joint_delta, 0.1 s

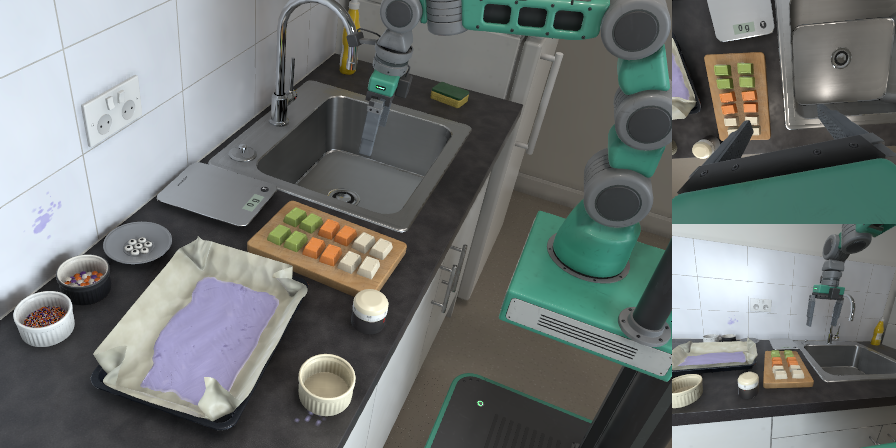R joints -8 1 12 90 1 72 -2, 524 62 212, 9 1 -100, 15 -99 1, 110. Torso joints 540. Camera 155 1143 867, 29 -73 -62, -90 -43 8

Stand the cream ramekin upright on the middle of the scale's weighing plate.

R429437519568485430510500
